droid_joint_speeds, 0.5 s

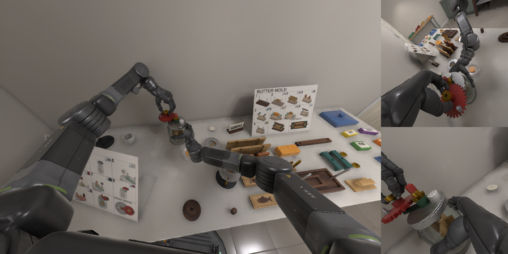R joints 55 5 -95 67 154 41 -4, 577 148 83, 41 83 -37, 90 -44 0, 96, tips 15 -11 122, 21 113 119, 4 113 122, -12 110 119, -28 106 101. L joints 79 27 -65 42 104 -87 -77, 596 208 214, 1 1 -100, 0 100 1, 25, tips 15 -24 125, 25 -66 125, 6 -64 125, -10 -43 56, -22 -42 51. Torso joints 379. Base. Head 7 46. Camera 75 12 652, 69 9 -72, 12 -99 0

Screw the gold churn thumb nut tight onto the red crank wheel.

[0.00, 0.00, 0.00, -0.01, -0.01, -0.01, 0.01, 0.02, 0.000, 0.000, 0.000, 0.000, 0.000, 0.000, 0.000, 0.000, 0.000, 0.001, -0.002, 0.001, 0.000, 0.000, 0.000, -0.12, 0.49, -0.20, 1.13, -0.75, 0.88, 2.24, 0.64, -0.001, 0.010, -0.002, -0.002, -0.009, 0.000, 0.000, -0.010, 0.000, 0.000, 0.004, 0.011, 0.000, 0.003, 0.007, 0.002, 0.000, 0.000, 0.000, 0.00, 0.00]
